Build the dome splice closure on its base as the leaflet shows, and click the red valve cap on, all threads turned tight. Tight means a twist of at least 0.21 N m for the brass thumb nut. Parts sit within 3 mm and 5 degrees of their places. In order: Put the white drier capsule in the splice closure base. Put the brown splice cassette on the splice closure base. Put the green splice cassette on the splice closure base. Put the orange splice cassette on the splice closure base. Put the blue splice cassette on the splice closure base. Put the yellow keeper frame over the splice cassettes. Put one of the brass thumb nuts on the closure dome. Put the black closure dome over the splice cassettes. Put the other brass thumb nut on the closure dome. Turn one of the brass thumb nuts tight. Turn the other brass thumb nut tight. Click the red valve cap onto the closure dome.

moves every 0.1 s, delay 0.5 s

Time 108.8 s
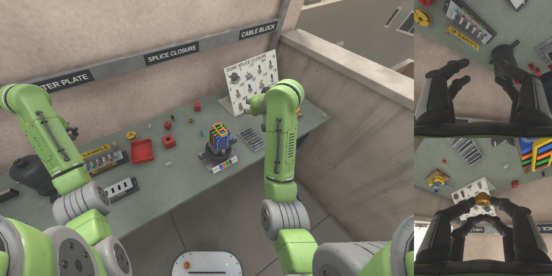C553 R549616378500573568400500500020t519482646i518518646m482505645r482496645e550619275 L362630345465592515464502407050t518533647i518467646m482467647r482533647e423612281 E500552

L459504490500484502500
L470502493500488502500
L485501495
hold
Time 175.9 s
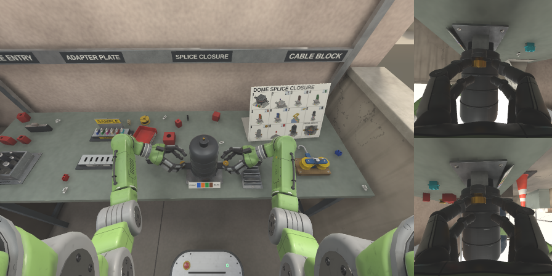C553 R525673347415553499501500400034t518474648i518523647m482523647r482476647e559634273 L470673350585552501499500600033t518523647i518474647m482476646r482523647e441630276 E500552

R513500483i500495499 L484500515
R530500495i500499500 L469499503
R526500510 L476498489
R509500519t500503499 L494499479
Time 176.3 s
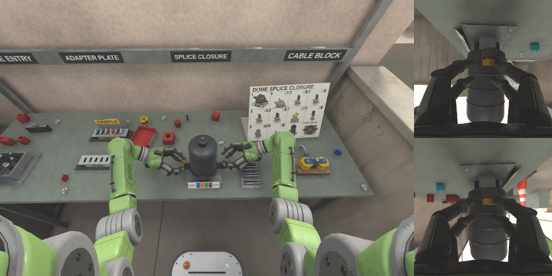C553 R521673352415553498502499400037t518477647i518530647m482523647r482476647e558632278 L473672345584554502498500600037t519530648i518476646m482476646r482524647e442632270 E500552

R485499514 L517500482t500501500
R470499502 L530499495
R474498488 L525499510t500499500
R491498480i500491499 L511502517t499494499
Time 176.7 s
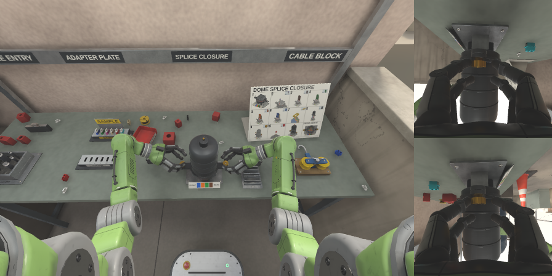C553 R525673347415553499501500400033t518474648i518523647m482523647r482476647e559634273 L470673350585553501499500600033t518523647i518474647m482476646r482524647e441630276 E500552

R516499483i500495499 L486500514t500496499
R531500494i500499500 L470499504t500499500
R525500504 L475498495
R510499509i500501500 L490498490
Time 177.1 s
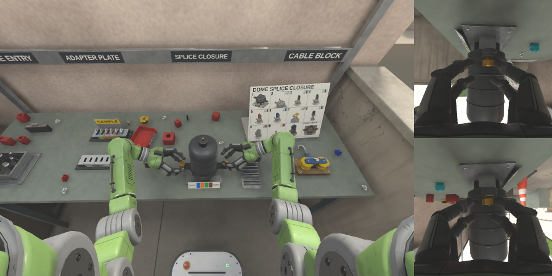C553 R521673352415552498502499400038t518477647i518531648m482523647r482476647e558632278 L473672345585553502498500600037t519529647i518476646m482476646r482524647e442632270 E500552

R502498507 L499499490
hold
hold
hold
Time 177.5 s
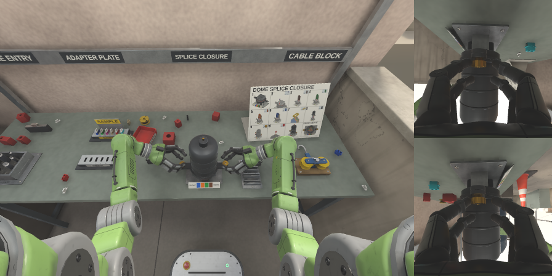C553 R525673347415552499501500400033t518474647i518523647m482523647r482476647e559634273 L470673350585553501499500600033t518523646i518474647m482476646r482524647e440630276 E500552

R499500505 L500500491e501499494
R496500509 L503500485e504501487
R483499506 L518500487e509504486
R470500499 L531500497e511505494
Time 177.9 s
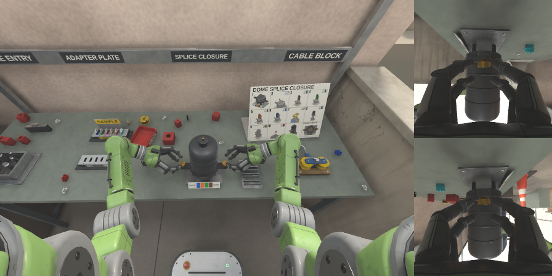C553 R527673349415552499501500400031t518477647i518524647m482523647r482476647e560632276 L467672347585553501498500600031t518523647i518476646m482476646r482524647e440631274 E500552

R475498488i500497500 L527500515e505499513
R493498480i500492499 L519501527
R518500483m500503501 L495500522t498495500
R532501494i500499500 L473498506t499499500
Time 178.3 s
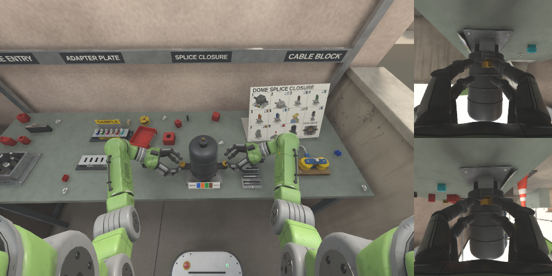C553 R526673351415552499501500400031t518477647i518524647m482523647r482476647e560632278 L468673344585553501498500600031t518523647i518476646m482476646r482524647e441632271 E500552

R524500509 L474499487i500511498
R505499519 L490499475t500501500i500512498
R483498515 L514500479i500504500
R470499503 L530499493i500500501
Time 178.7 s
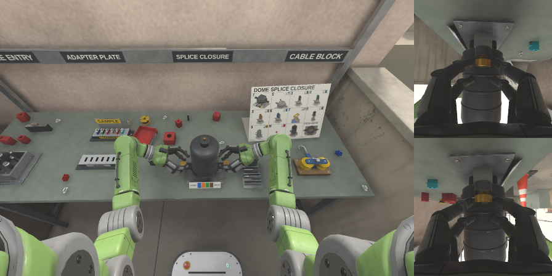C553 R519673348415553499501500400032t518477647i518525647m482522646r482476647e558634273 L476673350585553501498500600034t519524647i518474647m482476646r482524647e444631275 E500552

R476498488 L525499510i500498500
R492498480i500492499 L512501517
R516500483i500496499 L486499515t500496499
R531500495 L470500503t500499500
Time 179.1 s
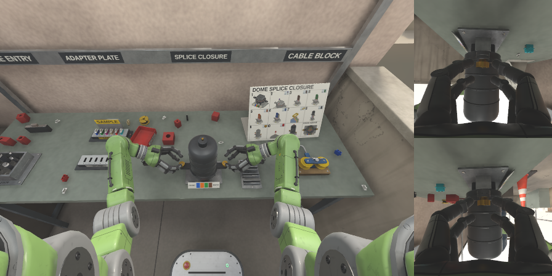C553 R526673350415552499501500400031t518476647i518524647m482523647r482476647e560632277 L468673347585553501498500600030t518523647i518477646m482476646r482524647e440630273 E500552

R525500509i500500499 L474499489i500505499
R507499519i500501500 L493499479i500505499
R484499515i500501500 L516499483i500502500
R470499503 L531499495
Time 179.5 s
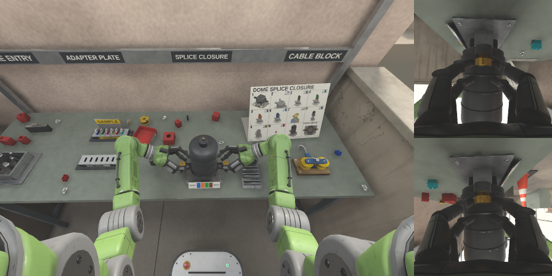C553 R519673348415553499501500400032t518477647i518525647m482523647r482476647e557634273 L476673349585553501499500600031t518524647i518477647m482476646r482524647e443631274 E500552

R475498488i500497500 L525499510
R492498479i500492499 L511502517
R516500483 L485499515t500497499
R530500495i500499500 L470499503
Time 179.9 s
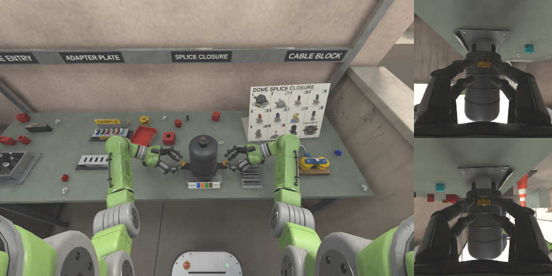C553 R527673350415552499501500400031t518476647i518523646m482523647r482476647e560632277 L468673346585553501498500600031t518523647i518476647m482476646r482524647e440631273 E500552

R525500509 L475499489
R507500519t500504499 L493499479
R484499515t500501500 L516500483
R470499503 L530499495
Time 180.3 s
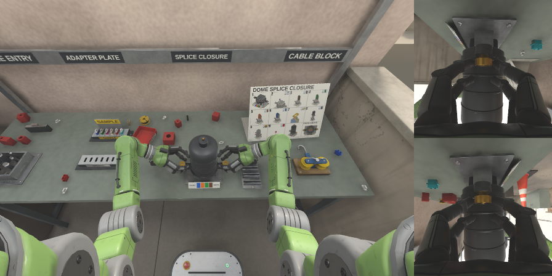C553 R519673348415553499501500400032t518477647i518525647m482523647r482476647e557634273 L476673349585553501499500600031t518524647i518477647m482476646r482524647e443631274 E500552

R475498488 L525499510
R492498480i500492499 L511501517
R516500483 L485499514
R531500495i500499500 L470499503
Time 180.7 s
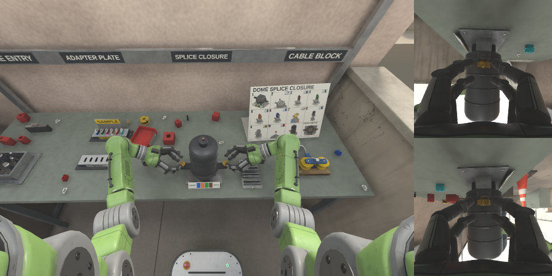C553 R527673350415552499501500400031t518477647i518524647m482523647r482476647e560632277 L468673346585553501498500600031t518523646i518476647m482476646r482524647e440631273 E500552

R525500509 L475499489
R507499519t500504499 L493499480
R484499515t500501499 L516500483
R470499503 L530499495
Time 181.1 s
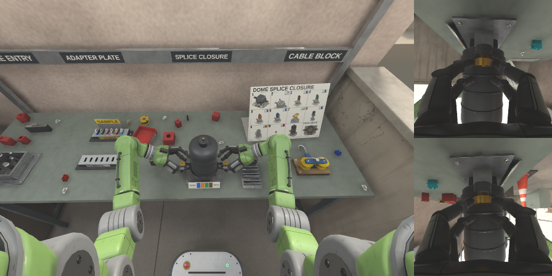C553 R519673348415553499501500400032t518477647i518525647m482523647r482476647e557634273 L476673349585553501499500600031t518524646i518477647m482476646r482524647e443631274 E500552

R475498488t500499500 L525499509
R491498480i500492499 L511502517
R516500483 L485500515
R531500493i500499500 L470499504
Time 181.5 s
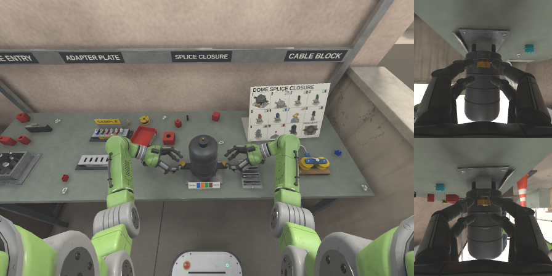C553 R527673350415552499501500400031t518477647i518523647m482523647r482476647e560632277 L468673346585553501498500600031t518523646i518476647m482476646r482524647e440631273 E500552

R525500503t501505499 L474498495
R510499509t501504499 L490498490
R501499507t500501500 L499499490
R500499502
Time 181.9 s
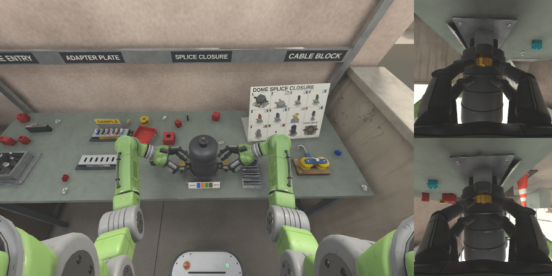C553 R518673348415553499501500400032t518477647i518525647m482523647r482476647e557634273 L476673349585553501499500600031t518524646i518477647m482476646r482524647e443631274 E500552

hold
hold
R500500505 L500500494
R497500509 L503500489
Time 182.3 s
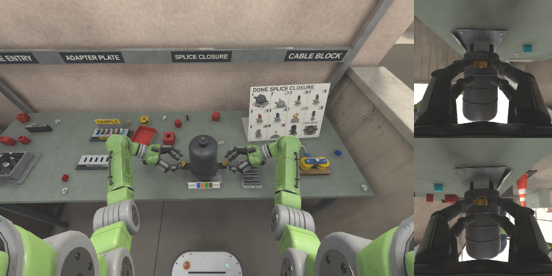C553 R527673348415552499501500400031t519476647i518523647m482523647r482476647e560633275 L467673349585553501499500600031t518523646i518476647m482476646r482524647e440630275 E500552

R482499507 L517500491
R469499499 L530500498
R475498488 L524499510
R492499480i500492499 L511501516
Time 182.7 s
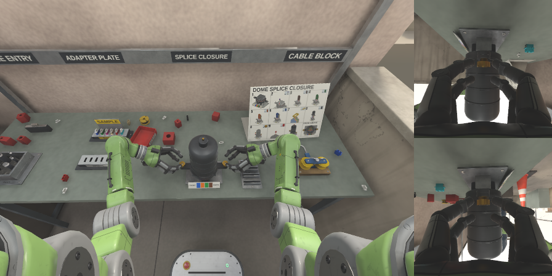C553 R527673349415552499501500400031t518476647i518523647m482523647r482476647e560633276 L467673348585553501499500600030t518523646i518477647m482476646r482524647e440630275 E500552

R516500483i500496499 L486499514
R531500494i500499500 L470500503
R526500509 L475499490
R508499519t500505499 L493499480
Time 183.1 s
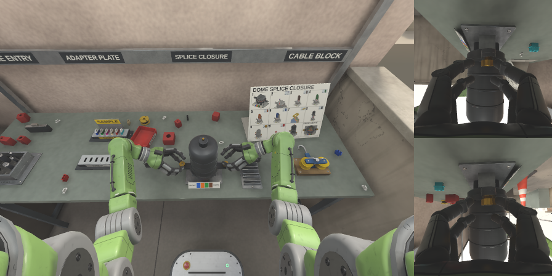C553 R521673351415553498502499400038t518476647i518530648m482523647r482476647e558633277 L473672346585553502498500600035t519528647i518477647m482476646r482524647e443631271 E500552

R484498515t500501499 L516499482
R470499503 L530499494
R475499488 L525499510
R492498480i500493499 L511502517
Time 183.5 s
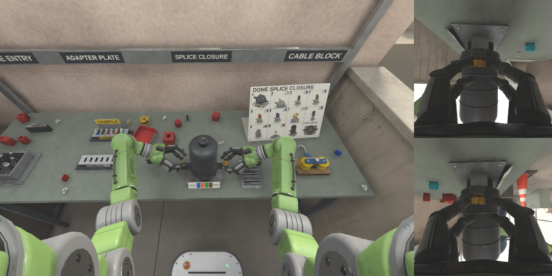C553 R524673346415552499501500400034t518473648i518523647m482523647r482476647e558634272 L470673350585553501499501600034t518523646i518473647m482476646r482524647e440630277 E500552

R516500483 L486500515
R530500494500500500500 L470499504
R523501503500498498500 L476499494500498502500
R507500509500496496500t501505500 L493500489500496505500
